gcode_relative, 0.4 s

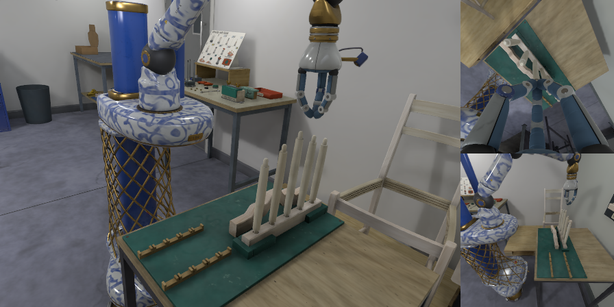R 625 86 328, 7 1 -100, 36 -93 2, 0, tips 0 -9 147, 6 3 148, -7 4 148. Base. Camera 991 -510 493, -67 63 -39, 66 75 7

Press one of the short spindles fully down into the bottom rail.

G91 G1 X-1.1 Y-17.0 Z-6.6 A-0.1 B0.5 C1.3 S0.0
M100 (thumb) 0.0 1.8 -1.5
M100 (index) -5.6 -2.6 -2.8
M100 (middle) 4.9 -3.0 -2.7
